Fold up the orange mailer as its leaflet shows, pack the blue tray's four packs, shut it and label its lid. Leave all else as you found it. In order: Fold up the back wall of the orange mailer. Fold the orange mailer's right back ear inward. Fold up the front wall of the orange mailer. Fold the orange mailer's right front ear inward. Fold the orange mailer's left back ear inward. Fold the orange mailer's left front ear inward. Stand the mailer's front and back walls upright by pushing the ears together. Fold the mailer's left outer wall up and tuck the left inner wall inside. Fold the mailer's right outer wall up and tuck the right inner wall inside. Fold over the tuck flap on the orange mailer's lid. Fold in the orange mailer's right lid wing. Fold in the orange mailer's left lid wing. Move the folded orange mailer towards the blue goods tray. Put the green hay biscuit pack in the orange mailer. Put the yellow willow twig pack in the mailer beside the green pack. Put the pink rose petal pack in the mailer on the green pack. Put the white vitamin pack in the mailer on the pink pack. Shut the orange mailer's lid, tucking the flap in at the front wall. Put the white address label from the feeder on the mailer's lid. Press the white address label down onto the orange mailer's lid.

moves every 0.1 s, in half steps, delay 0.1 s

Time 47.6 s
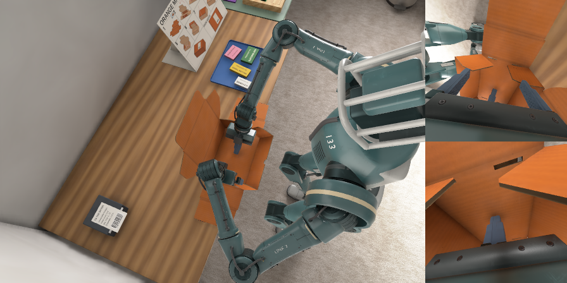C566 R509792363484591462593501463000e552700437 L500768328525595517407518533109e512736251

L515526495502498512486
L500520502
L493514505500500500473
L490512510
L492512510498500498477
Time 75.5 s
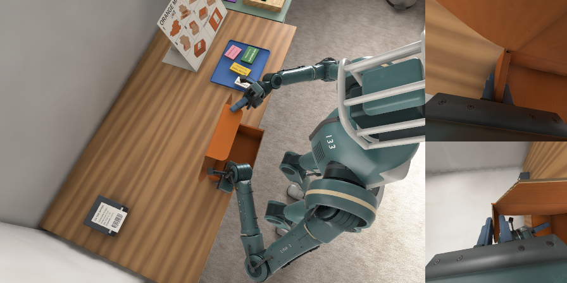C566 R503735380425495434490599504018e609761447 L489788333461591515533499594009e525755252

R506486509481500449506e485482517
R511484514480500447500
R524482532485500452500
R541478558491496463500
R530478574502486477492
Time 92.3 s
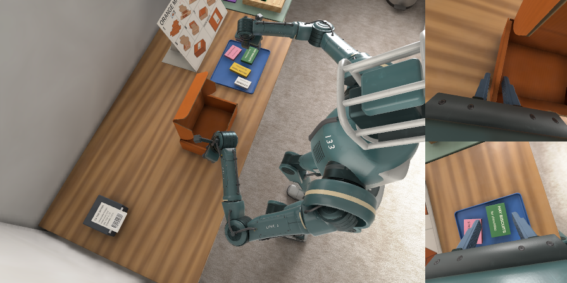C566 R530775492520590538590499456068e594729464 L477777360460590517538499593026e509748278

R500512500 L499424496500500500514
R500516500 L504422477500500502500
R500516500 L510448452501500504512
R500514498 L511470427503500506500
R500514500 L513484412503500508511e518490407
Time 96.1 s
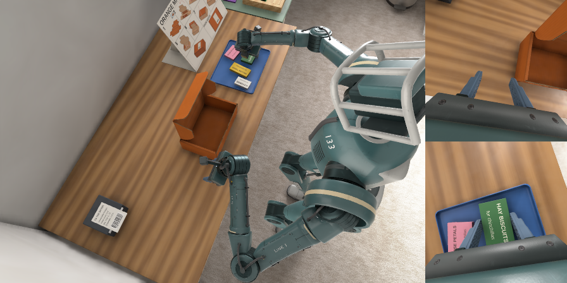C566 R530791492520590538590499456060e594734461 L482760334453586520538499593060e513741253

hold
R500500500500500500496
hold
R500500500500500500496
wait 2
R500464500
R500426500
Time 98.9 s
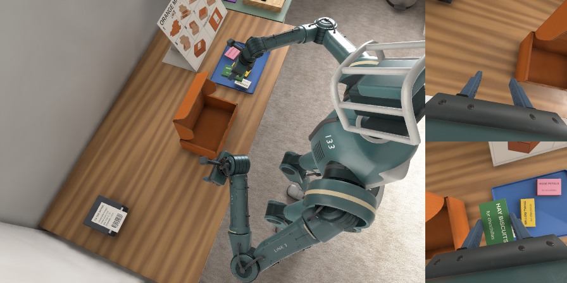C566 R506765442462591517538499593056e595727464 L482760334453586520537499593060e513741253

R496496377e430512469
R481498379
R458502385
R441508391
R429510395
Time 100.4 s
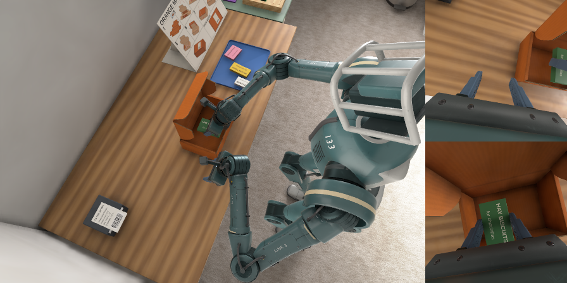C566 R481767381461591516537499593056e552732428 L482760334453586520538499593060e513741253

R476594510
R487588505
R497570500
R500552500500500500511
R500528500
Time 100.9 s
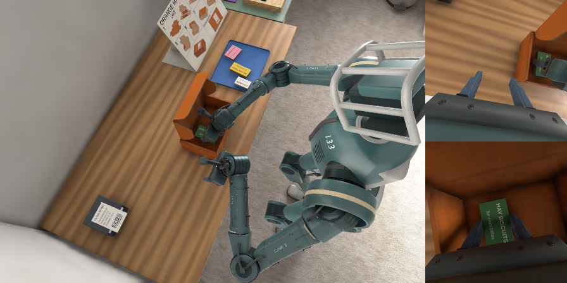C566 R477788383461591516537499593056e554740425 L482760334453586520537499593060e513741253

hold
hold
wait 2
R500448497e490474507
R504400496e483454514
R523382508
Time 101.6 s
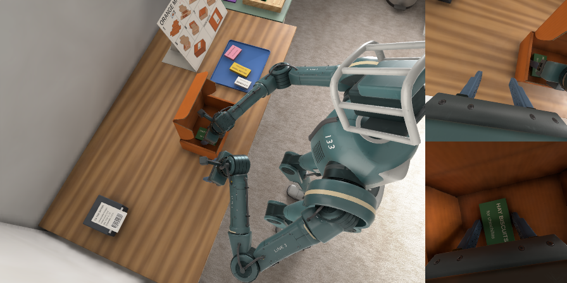C566 R477784382461591516537499593067e553737425 L482760334453586520538499593060e513741253

R547402529
R568424554
R581448572500500500496
R584470586e571492588
R580484596e584492586
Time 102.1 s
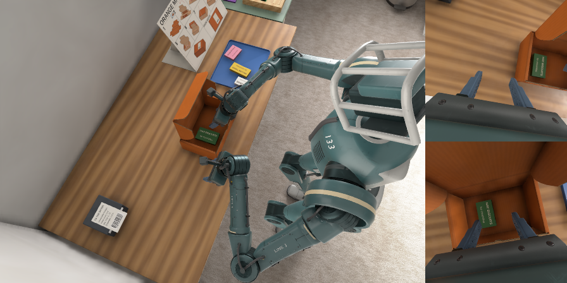C566 R492763394460590516536499593063e563732443 L482760334453586520538499593060e513741253

R571496605500502497496e594492582
R560506610e599490573
R541510617500500500497
R524508623
R503506624
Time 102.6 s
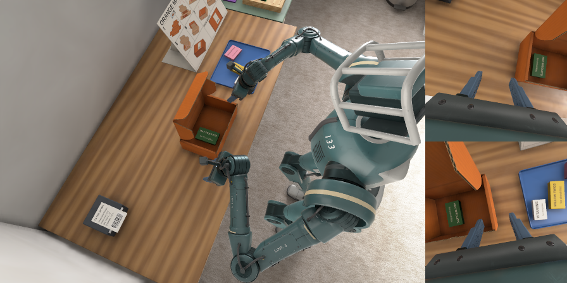C566 R506763420461591516537499593056e583730459 L482760334453586520538499593060e513741253

R493506623
R501510623501504499500
R520516624501510499500
R539522618500522500500
R550532606500528500500e563486513
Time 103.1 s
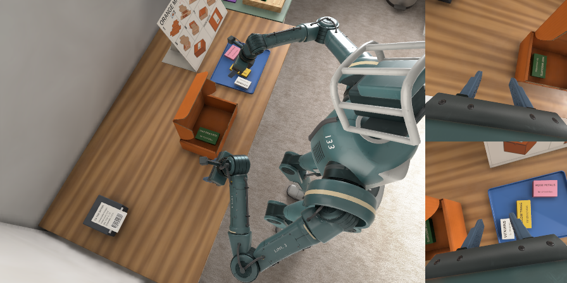C566 R509767456463591518541499591056e603726467 L482760334453586520538499593060e513741253

R540564574500524500500e547498506
R521588539500512500500
R507568515
R503524503501502501500
hold
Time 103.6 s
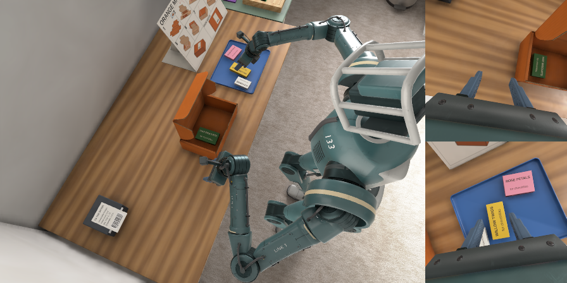C566 R516782470465591523553499585056e610727467 L482760334453586520538499593060e513741253

hold
R500524500
R499548499
R499552499
R500536500
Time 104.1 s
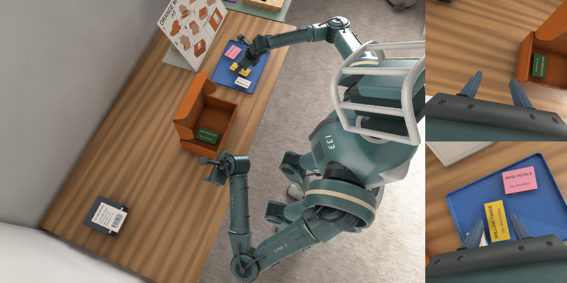C566 R516786469465591523554499584056e610729467 L482760334453586520538499593060e513741253

R503520500
hold
hold
R500498500500500500496
hold
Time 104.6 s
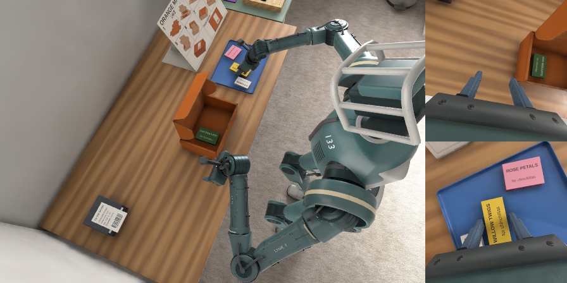C566 R516792469465591523554499584056e610731466 L482760334453586520538499593060e513741253

hold
R499500501500500500496
hold
R499500499500500500496
hold
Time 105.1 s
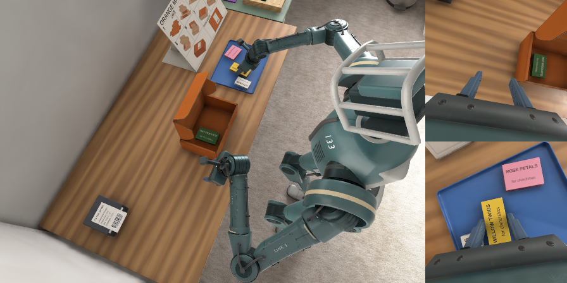C566 R516791470465591523554499584045e609730466 L482760334453586520538499593060e513741253

R500500500500500500496
R500500500
hold
hold
R500500500500500500506
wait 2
R501466501
R500428500
R496398493
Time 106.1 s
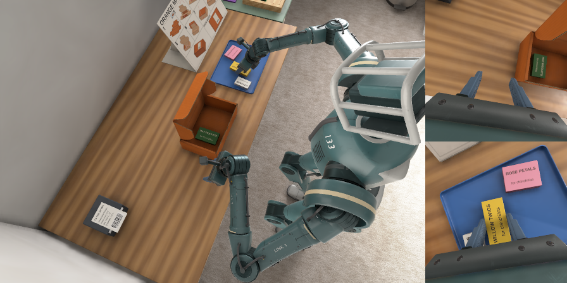C566 R516787470465591523554499584044e610730466 L482760334453586520538499593060e513741253

R488396478499496499500
R469418443500482497500e463482501
R453450408501472499500
R454472389500474500500
R466480382500482500500
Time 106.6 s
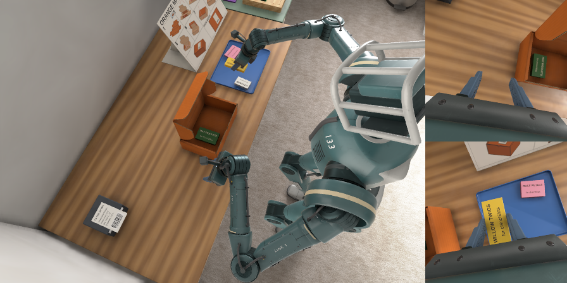C566 R508766452462591518540499592044e599726466 L482760334453586520537499593060e513741253

R489486379
R506490375
R503496375499500501500e441514474
R488500380
R459508389
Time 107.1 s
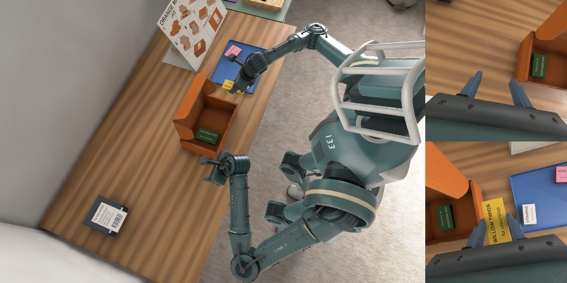C566 R507763423461591516537499593044e587729461 L482760334453586520537499593060e513741253

R433512400
R417516407
R419514417
R448510447
hold
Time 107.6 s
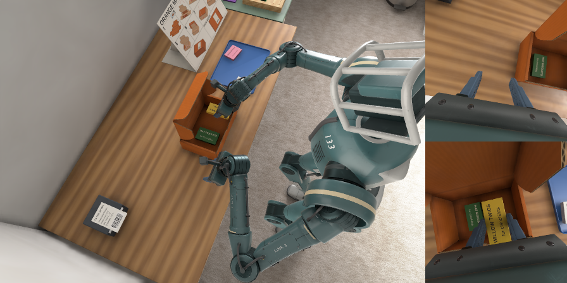C566 R489766398462591517537499593044e563733443 L482760334453586520537499593060e513741253

hold
hold
hold
R500500500
R490522504e500500500
R472562512
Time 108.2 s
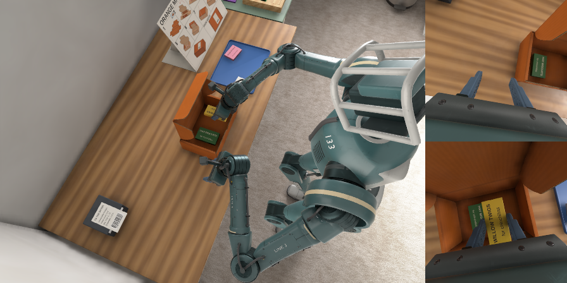C566 R488767397461591516537499593044e561733441 L482760334453586520538499593060e513741253

R466588515
R480594509
R494580503
R500564500
R500540500500500500511
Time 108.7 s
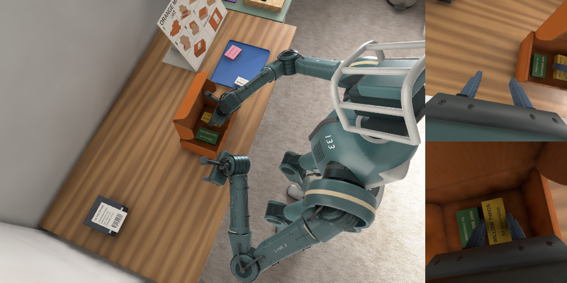C566 R483786399461591516537499593044e563740438 L482760334453586520537499593060e513741253

R500518500
hold
hold
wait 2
R500452497
R501404496e483456514
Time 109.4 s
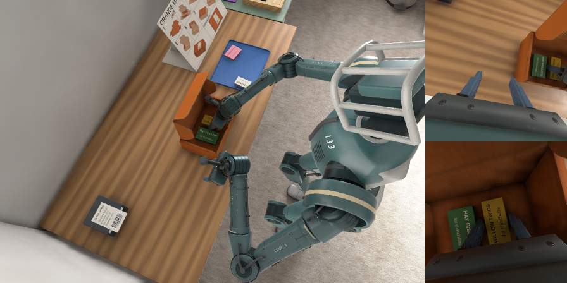C566 R483792399461591516537499593055e564742437 L482760334453586520538499593060e513741253

R520384500
R544398509500500500504
R564418523
R576440537500500500514
R570468551
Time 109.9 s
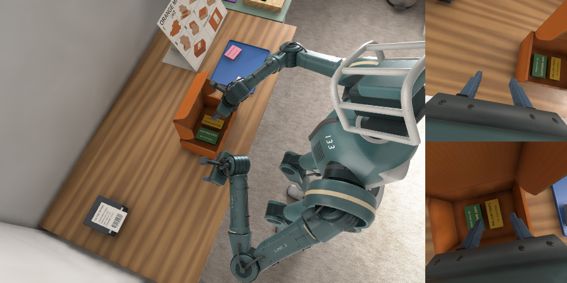C566 R491767401461590516537499593059e565733445 L482760334453586520538499593060e513741253

R559490562500500497518
R548504574
R540508583e576488548
R526510597e579484545
R511508607e570480537
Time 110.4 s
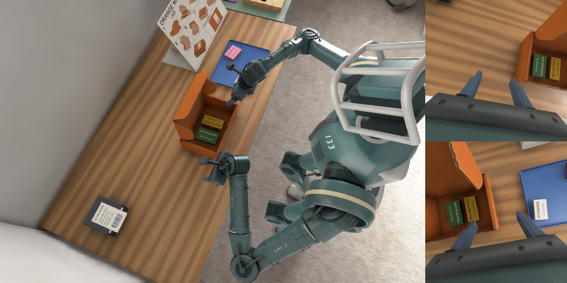C566 R506763418461591516537499593085e582731458 L482760334453586520538499593060e513741253

R498508617
R488506619
R491506619500502500500
R497504619501506501500
R502498619501510501500
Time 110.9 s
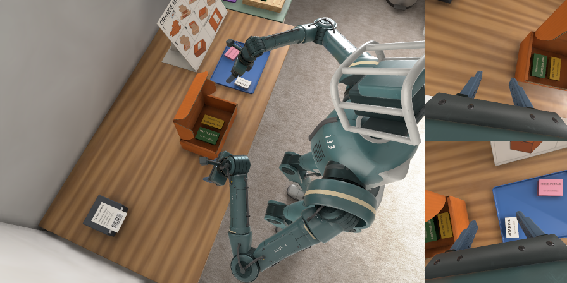C566 R506765449462591516537499593085e597726465 L482760334453586520538499593060e513741253

R504496620500514500500
R505496622500518500500
R507500620500522500500
R508516616501522501500e499492501
R508538602501520501500
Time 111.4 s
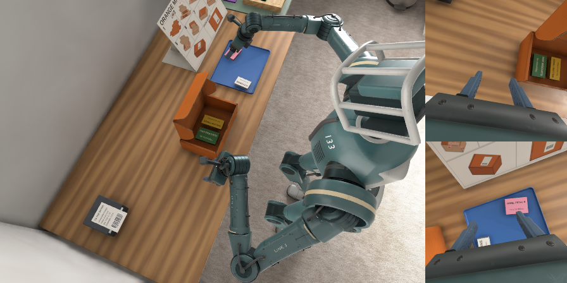C566 R507765481465591521550500587085e601724467 L482760334453586520538499593060e513741253

R504572568503514500500
R501594531
R500568508
R501528501500500500500
hold
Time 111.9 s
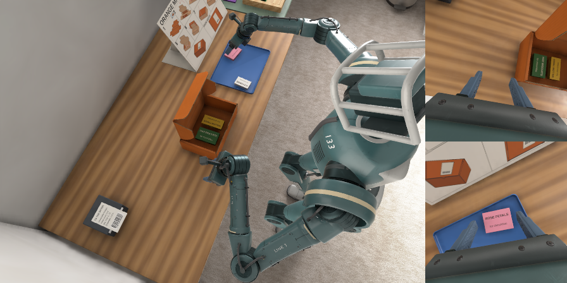C566 R508782496467591525558499581085e600728465 L482760334453586520538499593060e513741253

hold
R499524499
R500548500
R501550499
R500536500
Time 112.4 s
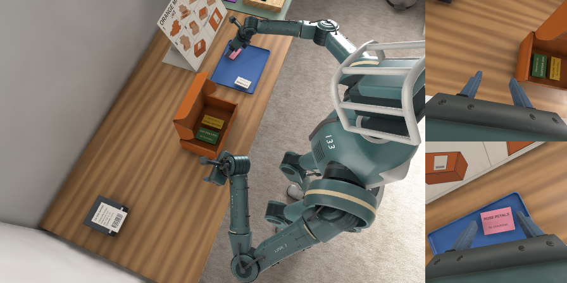C566 R508787496467591525558499582085e599730465 L482760334453586520538499593060e513741253

R500518500
R500506500
hold
R500500500500500500496
hold
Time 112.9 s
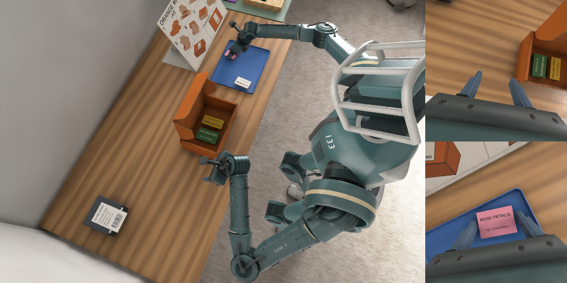C566 R508792496467591525558499582085e599732464 L482760334453586520538499593060e513741253

R500500500500500500496
hold
R500500500500500500496
hold
R500500500500500500496
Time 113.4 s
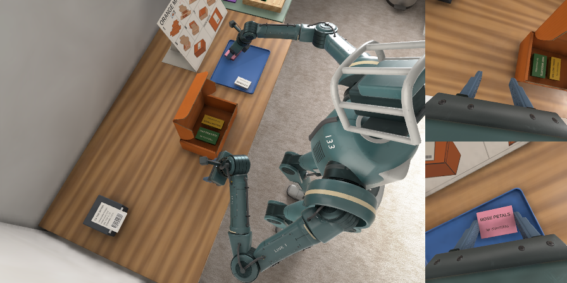C566 R508792496467591525558499582074e599732464 L482760334453586520538499593060e513741253

hold
R500500500500500500496
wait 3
R500468500
R500434500
R500406497
R500396489500498500500e506460514
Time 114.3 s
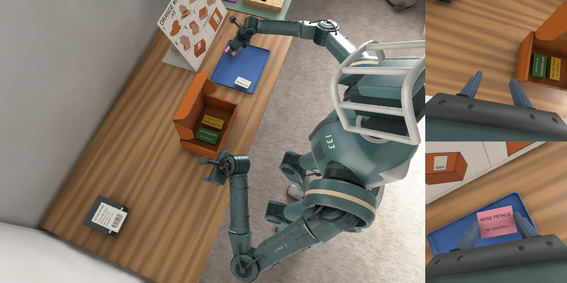C566 R508783496467591525558499582073e599729465 L482760334453586520538499593060e513741253

R496410455500492500500
R494436419500486500500
R492466393500482500500
R492486384499480499500
R493500380499480499500
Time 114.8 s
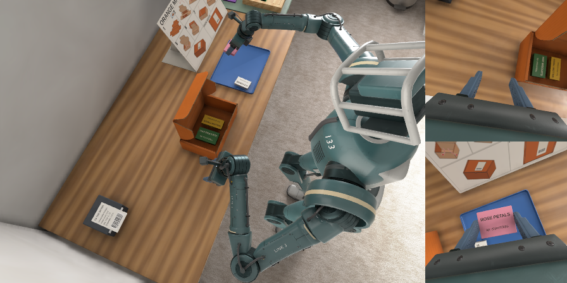C566 R507765475464591521547499588073e601724467 L482760334453586520538499593060e513741253

R493506380499480499500
R495506381500486500500
R498502381500490500500e474508492
R505496382
R507492382
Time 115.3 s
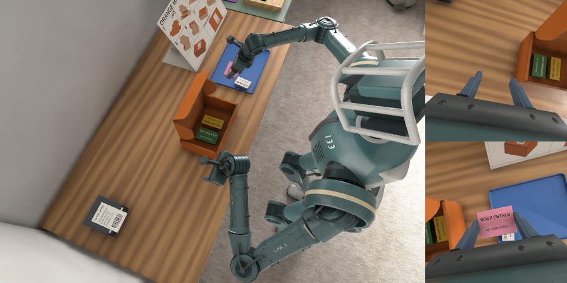C566 R506765444462591517537499593073e596727465 L482760334453586520538499593060e513741253

R506492384
R503494384
R488498386
R468502389
R451506395e408510440
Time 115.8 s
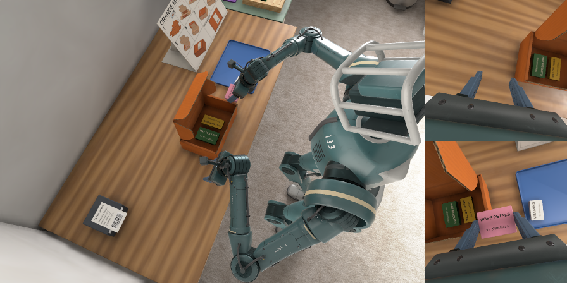C566 R504764413462591517537499593073e578732455 L482760334453586520537499593060e513741253

R440508401e411506431
R432508407499498501500e419502428
R427510408
R426510410
R433510414
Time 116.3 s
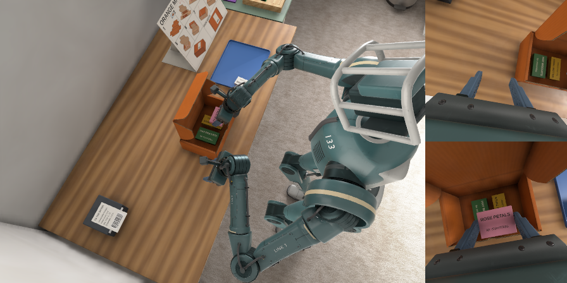C566 R489766390462591516537499593073e560732439 L482760334453586520537499593060e513741253

R458506446
R485502480
hold
hold
hold
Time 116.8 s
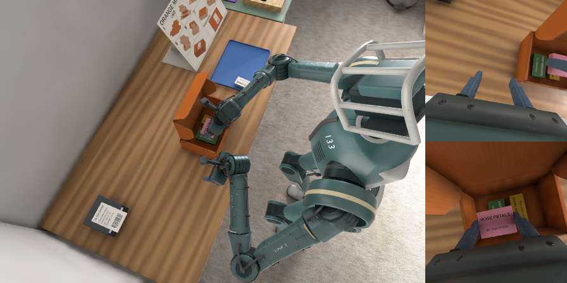C566 R482767380461591516537499593073e551732427 L482760334453586520538499593060e513741253

hold
R483536509
R468572513
R472588512
R486578506e508526491
R496560502e507518496
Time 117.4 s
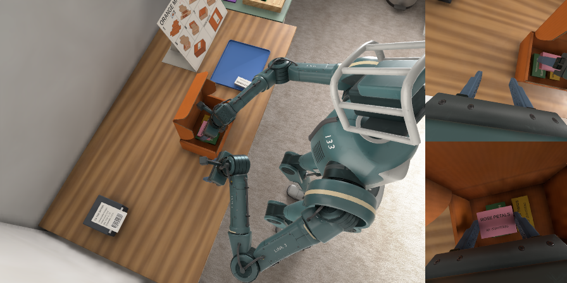C566 R477779382461591516537499593073e552736426 L482760334453586520537499593060e513741253

R499540501500500500511
R500520500
hold
hold
R500500500
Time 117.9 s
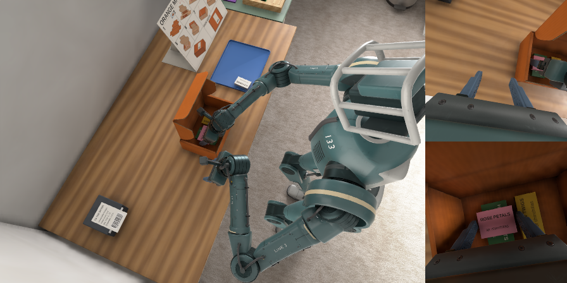C566 R477788383461591516537499593084e554739425 L482760334453586520538499593060e513741253

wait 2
R501452496
R508404494
R530392512
R556414537
R573438562e541480576
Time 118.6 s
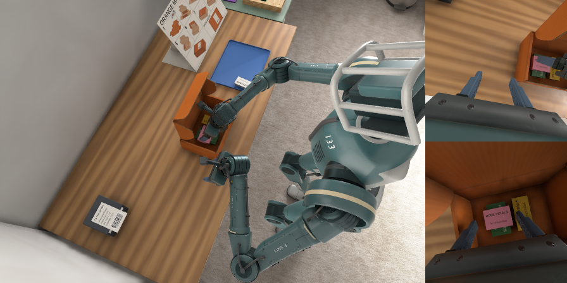C566 R479773383461591516536499593084e553734428 L482760334453586520538499593060e513741253

R581458575500502500497e557486582
R580476587e573492586
R574490593
R566500602
R556506606
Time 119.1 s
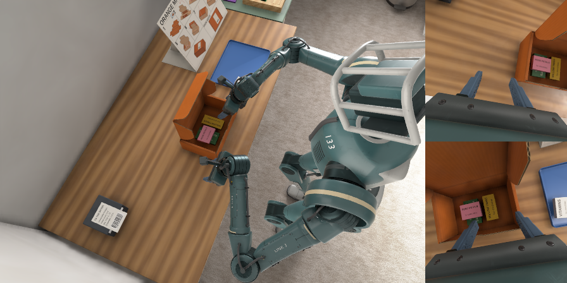C566 R500762405461590516537500593081e574731453 L482760334453586520538499593060e513741253

R539508612
R522510618
R505508619
R494506616
R498510600501512499500e533484515
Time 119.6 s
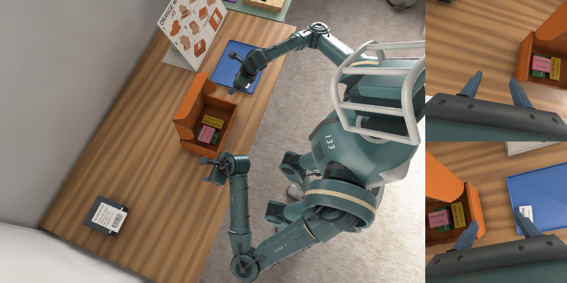C566 R507764436461591516537500593081e594728464 L482760334453586520538499593060e513741253

R506514575500526500500e521490509
R512512545500542500500
R516510521500554500500
R516506507500558500500
R514506505501558501500
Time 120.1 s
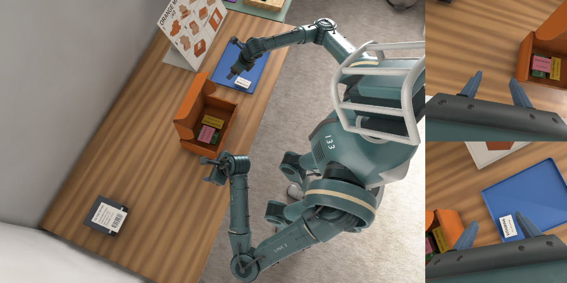C566 R509767450468591526561499579081e596728464 L482760334453586520538499593060e513741253

R514504505503560500500
R516504504500560500500
R514504503500560500500
R514506503500558500500
R513506501500558500500e470496488
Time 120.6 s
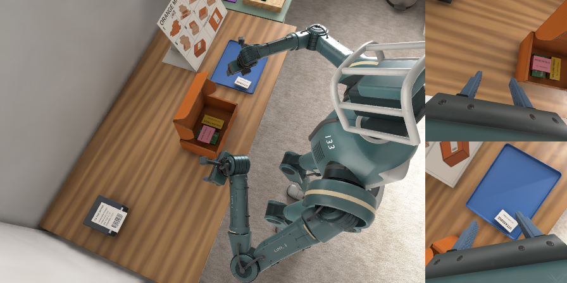C566 R513768451485591540593499536081e588731461 L482760334453586520538499593060e513741253

R514504500500558500500e472476495
R516504501500560500500e473466499
R516508498500560500500e477464500
R516510498500558500500e480464500
R517516497500556500500e482468499
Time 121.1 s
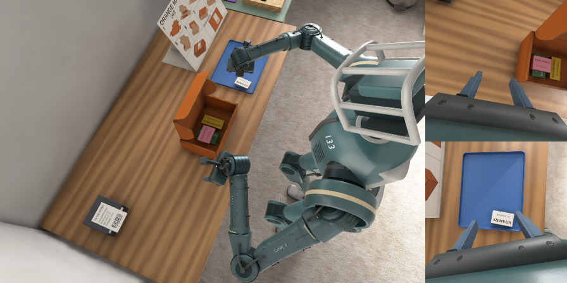C566 R517770451508590542598499483081e581726459 L482760334453586520538499593060e513741253

R516546498500542500500e489488497
R511572500500526500500e497514494
R506558500499512501500
R501522499499504501500
R500500500
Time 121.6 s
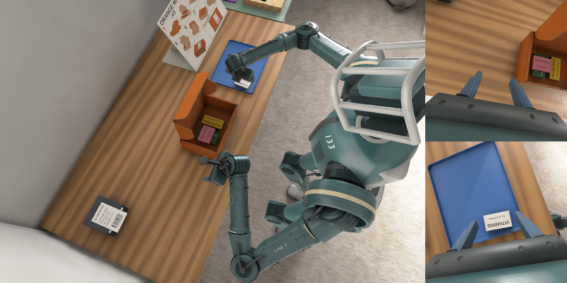C566 R520781451522590537588499452081e578725458 L482760334453586520538499593060e513741253

hold
R499504501
R500526503
R500546503500498500500
R501550501
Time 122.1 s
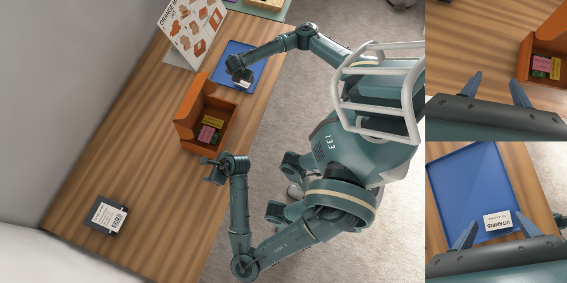C566 R520785452521590537587499451081e579727457 L482760334453586520538499593060e513741253

R500538500
R500522500
hold
R500500500
R500500500500500500496
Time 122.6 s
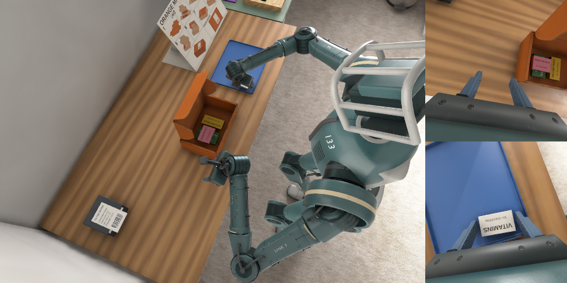C566 R520791452521590538588500452081e579729457 L482760334453586520538499593060e513741253

hold
R500500500500500500496
hold
R500500500500500500496
hold
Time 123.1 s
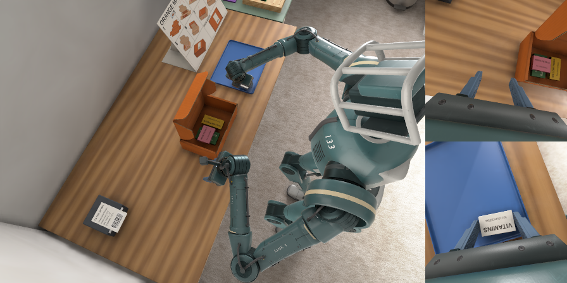C566 R520791452521590538588500452074e579729457 L482760334453586520538499593060e513741253

R500500500500500500496
hold
hold
R500500500500500500506
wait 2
R500466500
R500430500
R497404500500494500500e502452516
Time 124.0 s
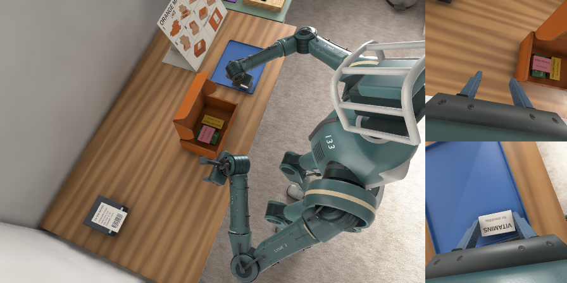C566 R520789452521590538588499452069e579729457 L482760334453586520538499593060e513741253

R494406500500484500500e495438514
R486432500500466500500e502448513
R482466502501450499500e507470510
R483488503501442499500e519484512
R484492502500438500500
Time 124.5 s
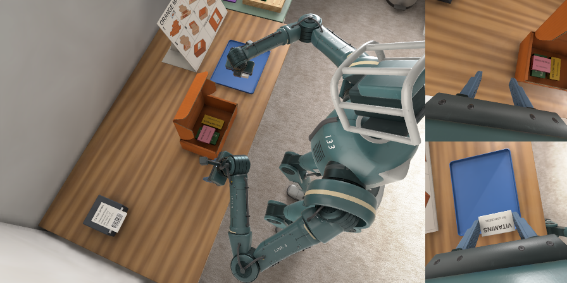C566 R517770452512590542596500473069e579717460 L482760334453586520538499593060e513741253

R483492500500438500500
R484494499499440499500
R484496499499440499500
R484496499500438500500
R484494496500438500500
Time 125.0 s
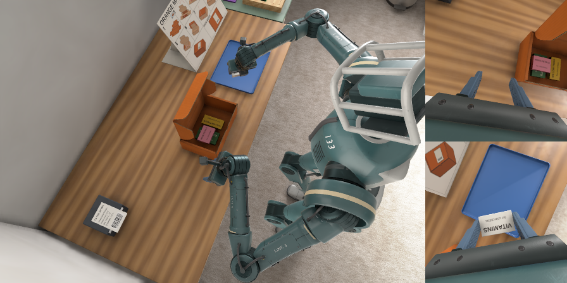C566 R513768452489591541596499528069e586715464 L482760334453586520538499593060e513741253

R486494495500440500500
R486496495500440500500
R486496495500440500500
R484494493500440500500
R484492485500442500500
